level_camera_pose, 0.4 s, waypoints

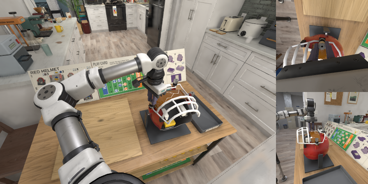R 69 422 391, 0 100 0, -56 0 83, 22. Base. Head -25 43. Camera 700, 0 68 73, 100 0 0
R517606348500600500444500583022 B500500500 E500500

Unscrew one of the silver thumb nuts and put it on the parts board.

R517606348500600500421500562000 E499500
